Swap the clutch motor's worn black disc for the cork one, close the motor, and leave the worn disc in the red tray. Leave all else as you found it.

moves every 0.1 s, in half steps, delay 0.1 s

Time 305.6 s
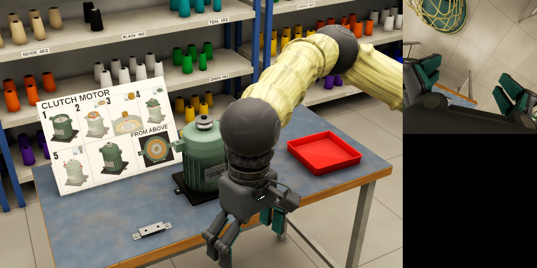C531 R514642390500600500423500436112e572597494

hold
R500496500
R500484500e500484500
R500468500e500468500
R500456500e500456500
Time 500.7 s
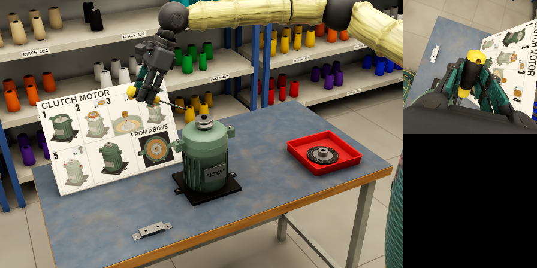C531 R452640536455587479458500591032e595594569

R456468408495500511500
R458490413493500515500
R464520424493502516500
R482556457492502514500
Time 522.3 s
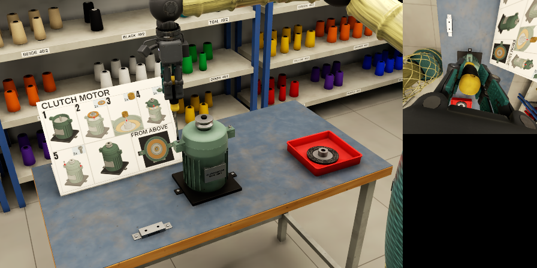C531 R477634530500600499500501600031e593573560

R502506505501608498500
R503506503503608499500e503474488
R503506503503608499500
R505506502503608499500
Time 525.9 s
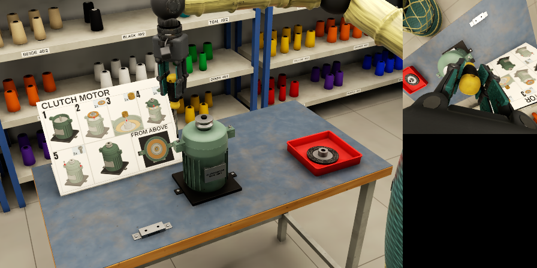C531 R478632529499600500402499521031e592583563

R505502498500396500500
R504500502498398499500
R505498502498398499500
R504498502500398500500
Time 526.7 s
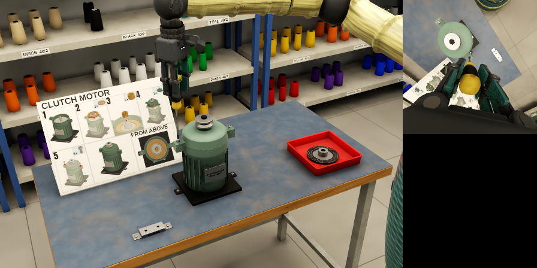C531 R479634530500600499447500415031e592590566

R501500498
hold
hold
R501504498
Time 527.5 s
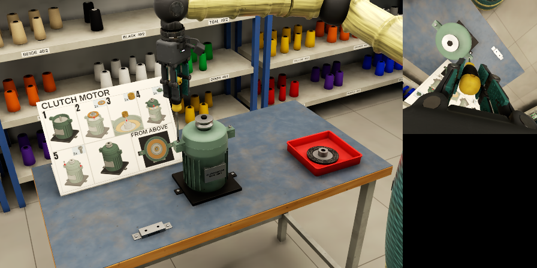C531 R479635529500600500423499436031e592589566

R495506498501602498500
R495506498500604500500
R494506499500606500500e496488494
R493506501501606498500
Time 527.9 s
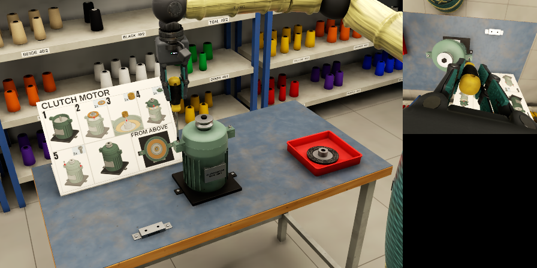C531 R478635528500600500400500499031e592585564

R493506501501606498500
R495506502500608500500
R496506505502608501500
R498506505500608500500
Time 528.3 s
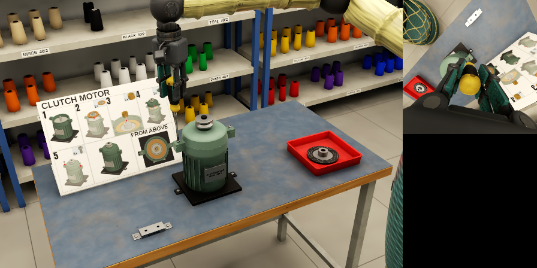C531 R477635529500600500437500577031e591580562

R498506505500608500500
R498506505500608500500e501484494
R499506506503608499500
R500506504501608498500
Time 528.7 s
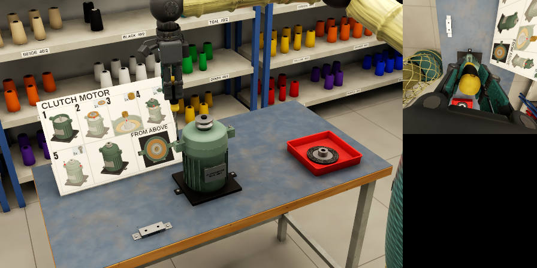C531 R476635530500600499512501599031e592576561

R502506505503608499500
R503506503503608499500
R505506504501608498500
R505506502501608498500
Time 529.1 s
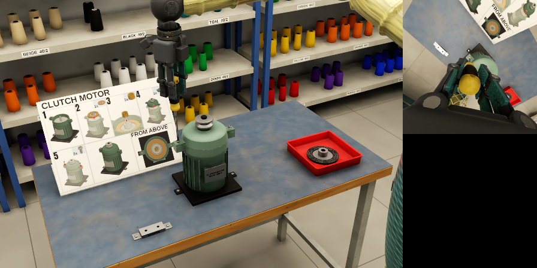C531 R477635531499600499580501560031e593569558

R505506502503608499500
R506504501503608499500e503468484
R505504498501608498500
R505504498499608497500
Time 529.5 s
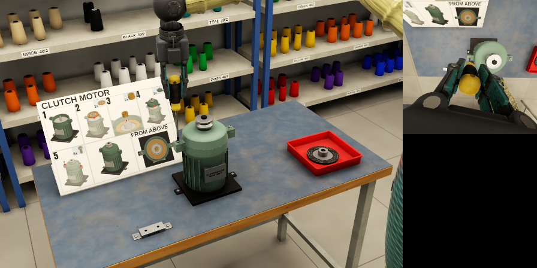C531 R478635531499600500600501495031e595562555

R506504496499608497500
R506504496501594498500
R503504497501554498500
hold
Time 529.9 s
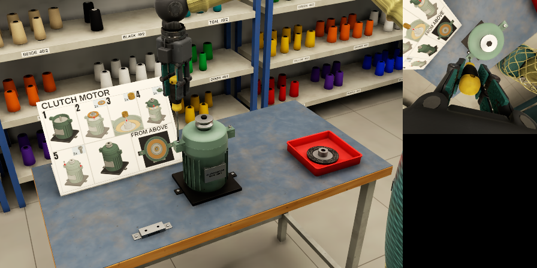C531 R479635531499600500577501436031e596555551

R500504500499502497500
hold
R501502498
R501492498
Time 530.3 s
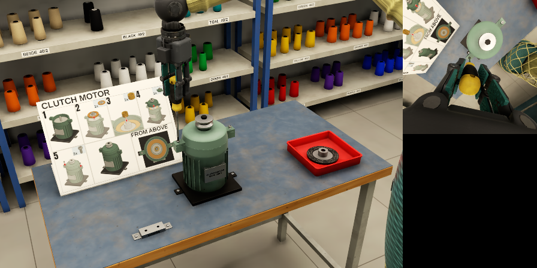C531 R479635531499600500576501435031e595555551

R500484500499486497500
R499484502499446497500
R497494503500410500500
R494500504500396500500
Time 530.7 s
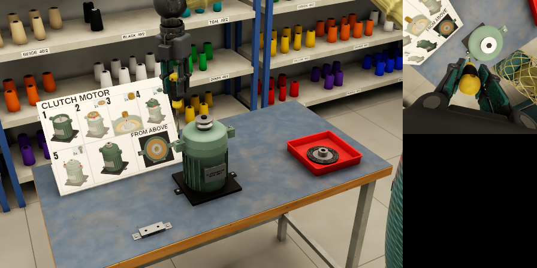C531 R479632531500600500595500467031e595558553

R493500501500394500500
R495500498500394500500e495542522
R495498498500394500500
R494500499500394500500
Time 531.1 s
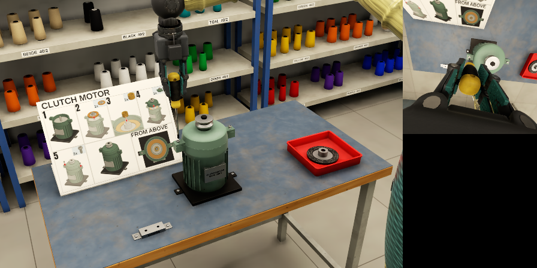C531 R477632531500600500584500554031e594566557

R495500498500392500500
R496500494500392500500
R496498494498394499500
R498500495498394499500
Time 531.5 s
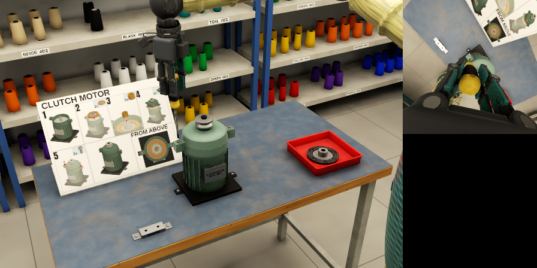C531 R477632530500600500530500596031e592572559

R498500495500394500500
R501500494500394500500
R501498494500394500500
R502500495500394500500
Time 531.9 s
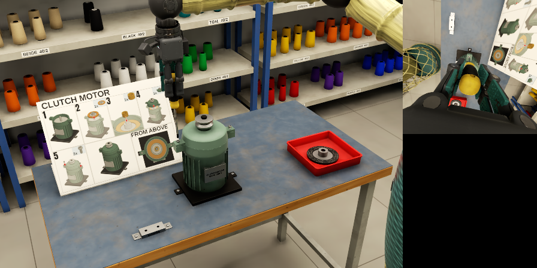C531 R477633529500600500452500588031e592578561

R504500495500394500500e499532513
R504500495498394499500
R505500498498392499500
R505500498500392500500
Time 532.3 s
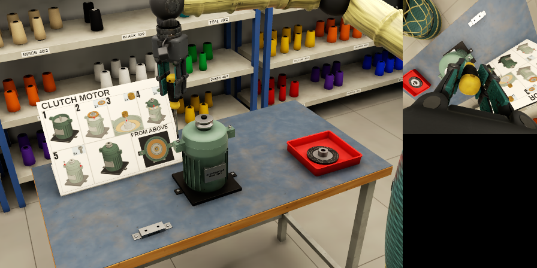C531 R477632529500600499404500527031e591584563

R505500498500394500500
R505498498500396500500
R504500500500398500500
R504500502500400500500
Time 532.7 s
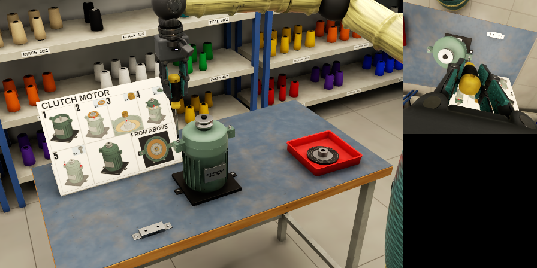C531 R479633529500600500413500451031e592587565

R505500502500402500500
R504502502500432500500
R500508500500472500500
hold
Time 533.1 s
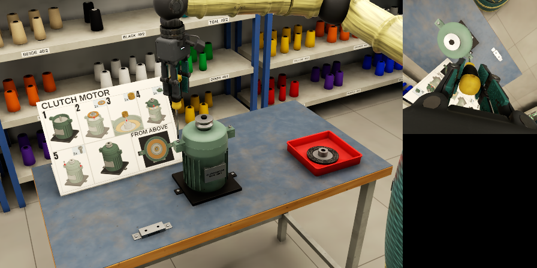C531 R479634529500600500447500415031e592590566

hold
hold
R503506499
R503512499500506500500
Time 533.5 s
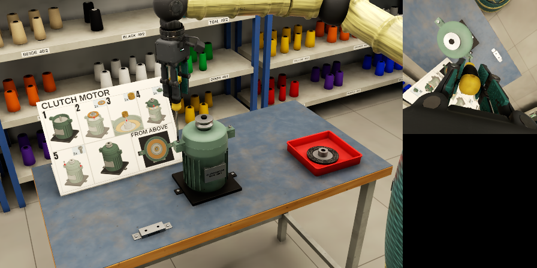C531 R479635529500600500446500416031e592590566

R499510497500542500500e497508501
R497508497500580500500e496500498
R495506498500598500500
R495506498500604500500
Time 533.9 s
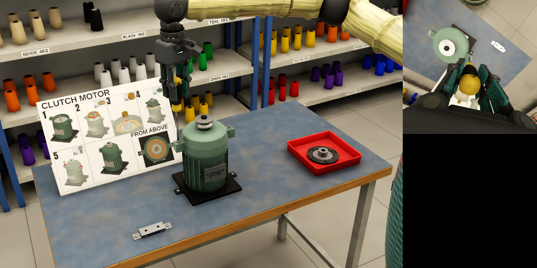C531 R479635529500600500413500450031e592589566

R495506498500604500500
R494506499500606500500
R493506501500608500500
R492506503500608500500
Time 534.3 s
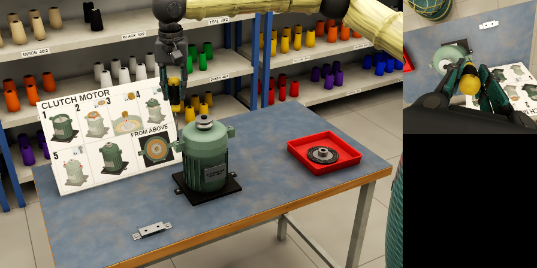C531 R478635529500600500404500527031e592584564

R494506504500608500500
R496506505500608500500e500488496
R496506505500608500500
R498506505500608500500
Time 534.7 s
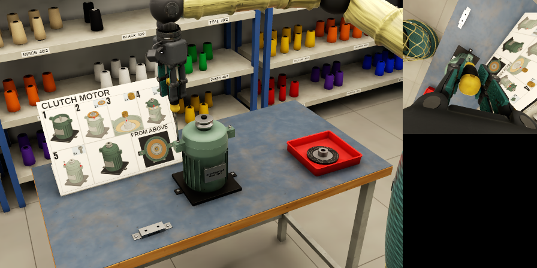C531 R477635529500600499452501588031e591580562

R498506505503608499500
R500506504503608499500
R502506505502608501500
R504506506500608500500
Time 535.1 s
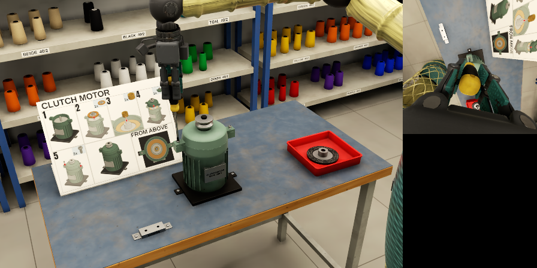C531 R477635530500600499530501595031e593574560

R504506506501608498500
R503506503501608498500
R504504502503608497500e503474488
R506504501503608499500
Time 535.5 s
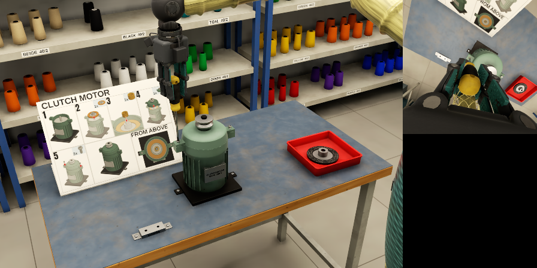C531 R477635531499600499589501545031e594569558

R508504501501608498500
R507504499501608498500
R506504496501606498500
R506504496499606497500
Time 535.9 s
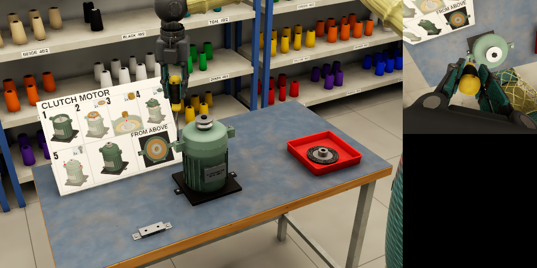C531 R479635531499600500594501467031e595561555

R505504498499580497500
R504504500500536496500
hold
R501504498499500497500
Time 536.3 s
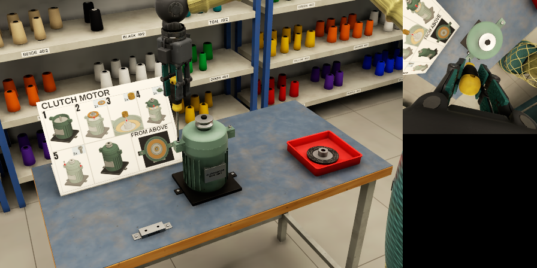C531 R479635531499600500576501435031e596557552

hold
hold
R501498498
R501486498
R498482499499470497500
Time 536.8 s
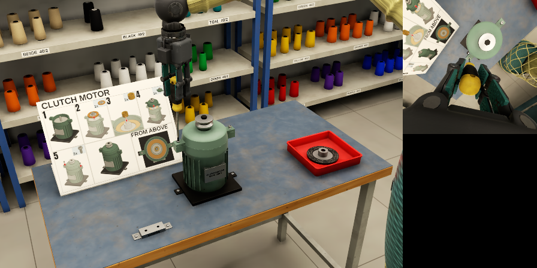C531 R479634531500600500576500435031e596556552

R496488500498428499500
R492498503500402500500
R491500505500394500500
R493500501500394500500
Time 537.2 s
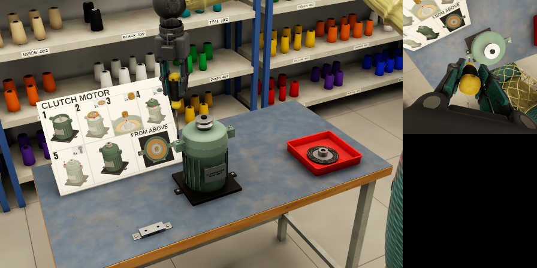C531 R478633531500600500600500495031e594562555

R495500498500394500500
R495498498500394500500e494540517
R494500499500394500500
R495500498500394500500
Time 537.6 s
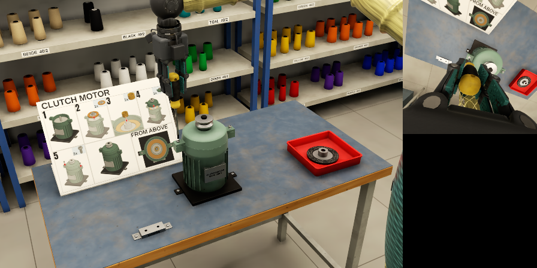C531 R477633531500600500573500568031e593570559

R496500494498392499500
R497498492498392499500
R498500495500394500500
R500500496499394502500
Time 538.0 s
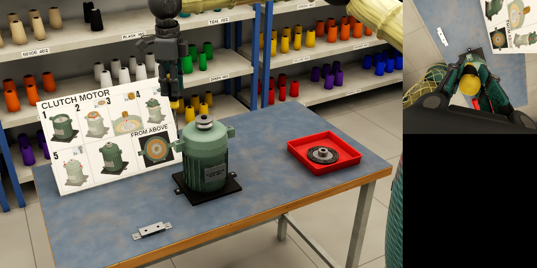C531 R476633530500600500492500600031e592576560

R501500492499394502500
R503498493500394500500
R505500494501394498500
R504500495500394500500
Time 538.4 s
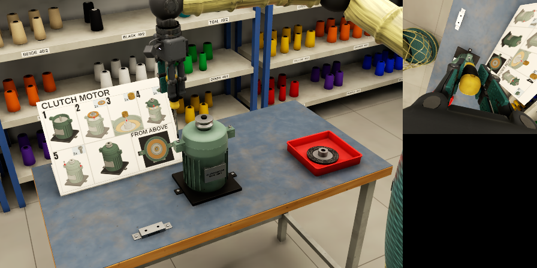C531 R477633529500600500430500571031e591581562

R504500495500394500500e498530510
R506498496498394499500
R507500499498394499500
R506500501500394500500
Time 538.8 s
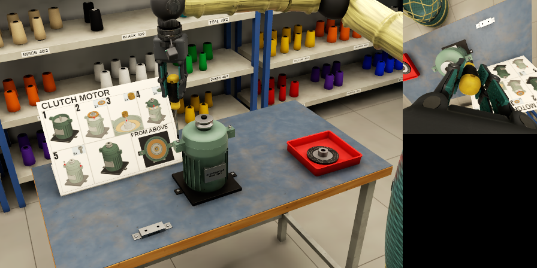C531 R478633529500600499400500499031e592586564

R506500501500396500500
R504498500500398500500
R504500502500398500500
R504502502500410500500
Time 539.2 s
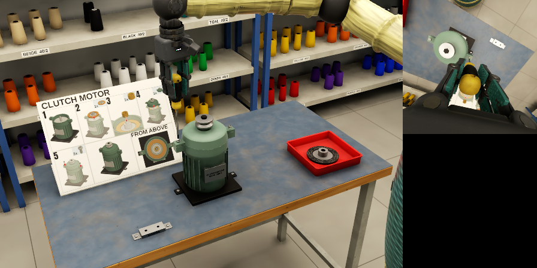C531 R479633529500600500429500429031e592589566

R504506502500450500500
R500508500500484500500
hold
hold
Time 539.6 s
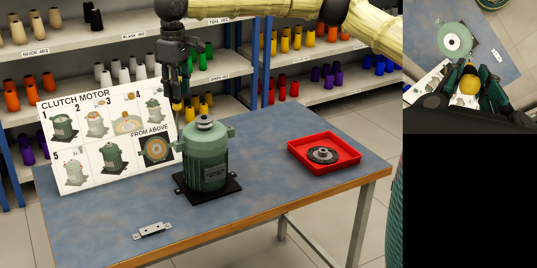C531 R479634529500600499447500415031e592591566

R501500498
hold
hold
R500504500
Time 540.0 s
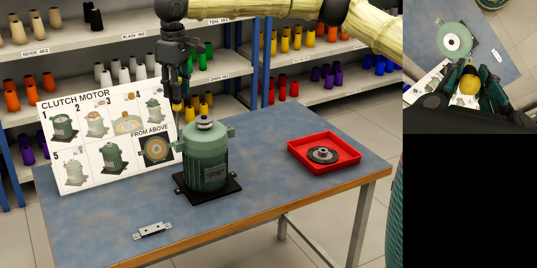C531 R479634529500600500447500415031e592591566

R501510498500506500500
R499508497500542500500e502502501
R495508496500580500500e497496497
R493506497501600498500e496490494
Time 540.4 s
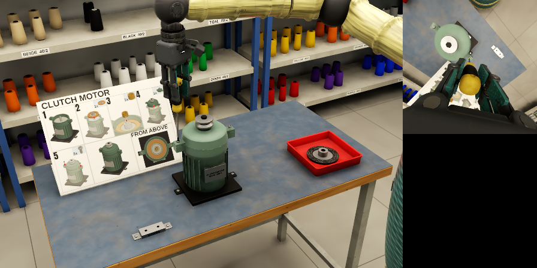C531 R479635529500600499424499435031e592591566

R493506497501604498500
R492506499500604500500
R494506499500604500500
R493506501500606500500
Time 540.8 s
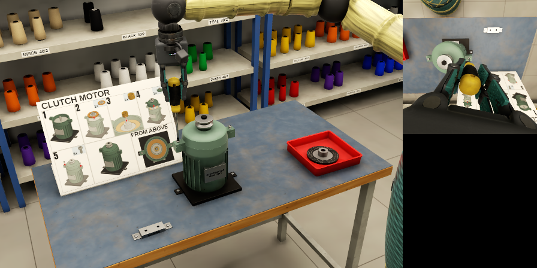C531 R478635528500600499400500507031e591587564

R492506503500608500500e498486495
R494506504501608498500
R496506505502608501500
R497506507502608501500
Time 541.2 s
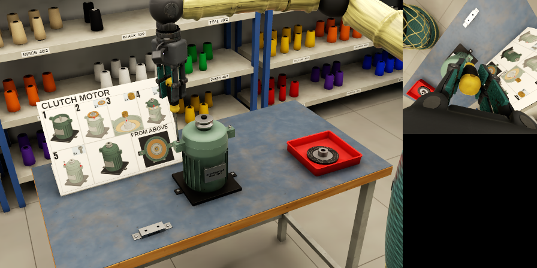C531 R476635529500600500435500576031e591582563

R497506507500608500500
R499506508501608498500
R499506506501608498500e503480493
R502506505503608499500
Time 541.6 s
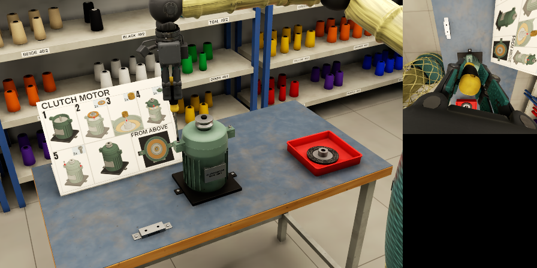C531 R476635530500600499510501599031e592577561

R504506506503608499500
R504506506501608498500
R505504504501608498500e505480494
R506504501503608499500
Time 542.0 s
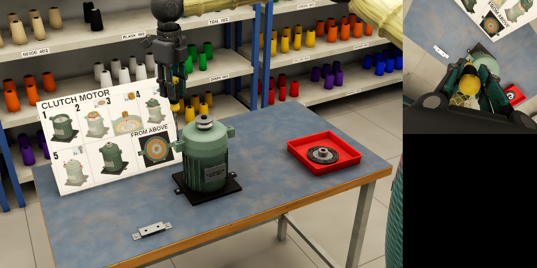C531 R477635531500600499579501562031e593572560

R506504501501608498500
R507504499501608498500
R508504497501606498500
R509504495501606498500
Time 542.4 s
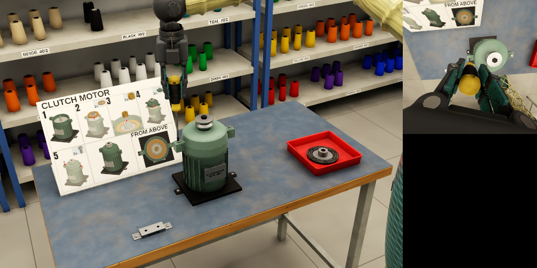C531 R479635531499600500597501477031e595565557

R507504494499606497500
R504504495499580497500
R503504497500536496500
hold
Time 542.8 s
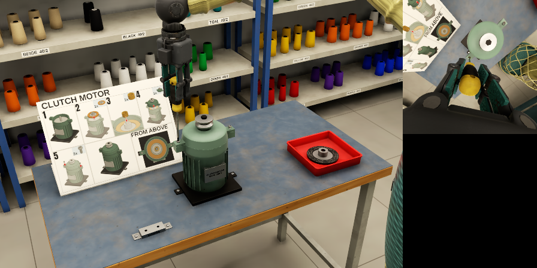C531 R479635530499600500577501436031e596558553

R500504500499500497500
hold
R501498498
R501486498
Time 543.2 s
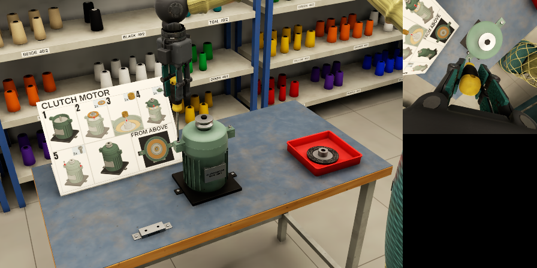C531 R479635531499600500576501435031e596558553

R500482500499472497500
R497488503498428499500
R493498506500402500500
R493500506500394500500e495542522
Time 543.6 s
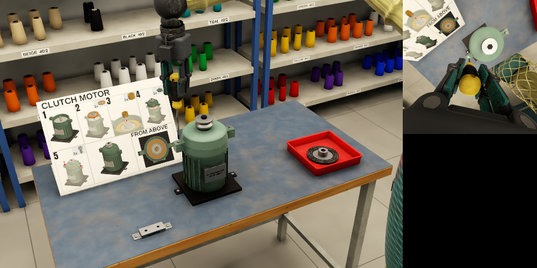C531 R479633531500600500597500475031e595562555

R493498501500394500500
R494500499500394500500
R492500499500394500500
R493500497500392500500
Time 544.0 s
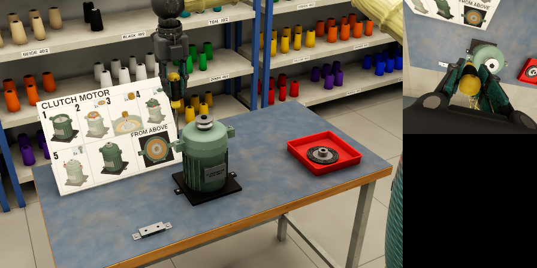C531 R477633532500600500586500552031e593570559

R495500496500392500500
R495498496500394500500
R496500494498394499500
R497500492498394499500
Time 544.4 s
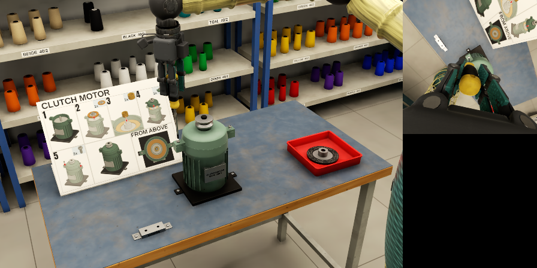C531 R476633531500600500522500598031e592575560

R499500493499394502500e497532512
R501500494499394502500
R503500493500394500500
R503500493500394500500
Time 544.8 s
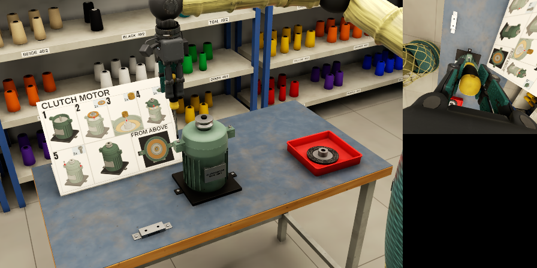C531 R476633529500600500437500578031e591581562

R505498494500394500500
R506498496500392500500
R505500498500392500500
R505500498500394500500e499524508
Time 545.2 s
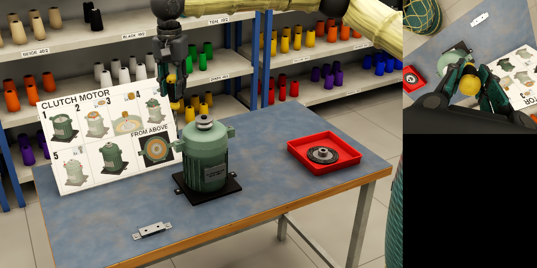C531 R477633528500600500400500509031e591585564

R505500498501396498500
R506500501500398500500
R506498501500398500500
R505498502500398500500
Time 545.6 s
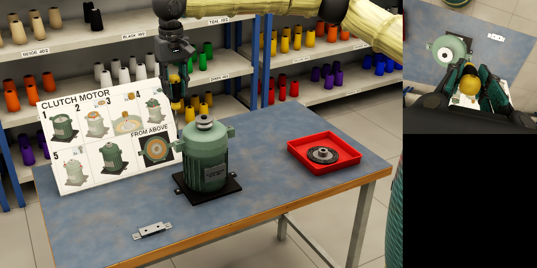C531 R479633529500600500417500444031e592589565

R504502502500410500500
R502508501500448500500
R501508498
R501504498
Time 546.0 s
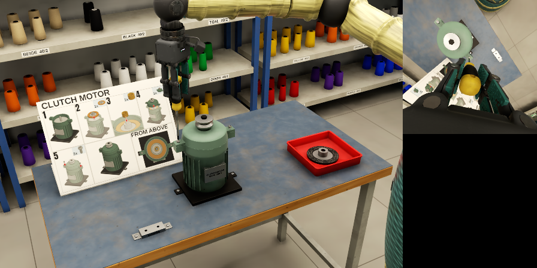C531 R479634529500600500447500415031e592592566

Re499508502
hold
hold
hold
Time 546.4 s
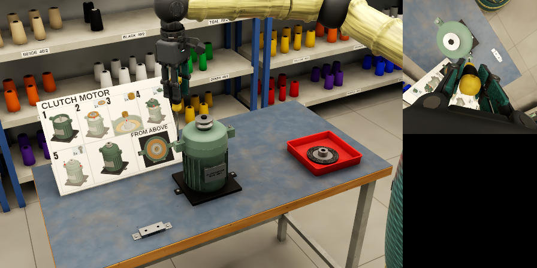C531 R479634529500600500447500415031e592593566

R501506498
R499512497500506500500
R497508497500542500500
R495506496500580500500
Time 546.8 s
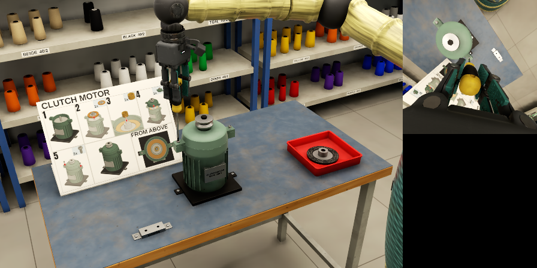C531 R479635529500600500436500423031e592592566

R493506497500598500500
R492506499500602500500
R494506499500604500500e496490494
R493506501500606500500
